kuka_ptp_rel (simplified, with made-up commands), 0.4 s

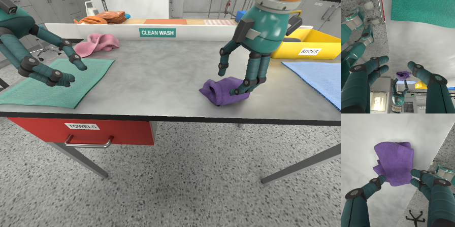R joints 111 61 -124 117 82 -44 -110, 427 -212 866, 16 0 -99, -98 -14 -16, 54, tips 0 -36 146, 12 35 146, -12 35 147. L joints 78 65 -80 89 125 -60 -165, 469 162 903, -12 -57 -82, 98 -21 0, 41, tips 0 29 146, 12 -28 147, -12 -28 147. Torso joints 483. Base. Head -10 48. Camera 186 -13 1037, 66 -12 -74, -17 -98 0

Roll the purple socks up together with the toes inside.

R: PTP_REL {A1 -6.67, A2 3.63, A3 1.51, A4 9.45, A5 -30.81, A6 -3.03, A7 22.76}
R: GRIP(54.0)
L: PTP_REL {A1 -0.03, A2 0.00, A3 0.02, A4 -0.05, A5 0.02, A6 -0.02, A7 -0.06}
L: GRIP(40.8)
